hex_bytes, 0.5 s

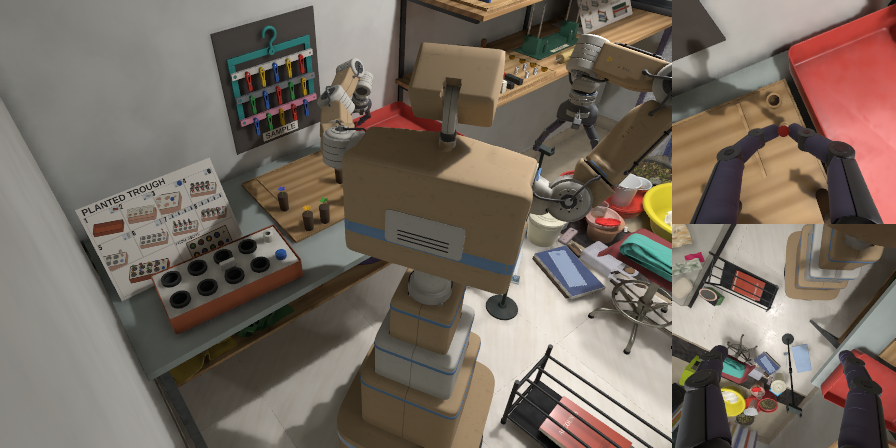R 569 749 1102, 0 100 0, -90 0 44, 126, tips 0 -74 146, 0 74 147. L 27 978 1700, -11 90 42, 97 0 25, 7, tips 0 12 146, 0 -12 146. Base. Camera 1127, -4 66 75, 100 5 0

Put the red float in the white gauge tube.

8027FD80080080080000080080080080080080081A5367F78087F67CCFFF800800800800800800800800800
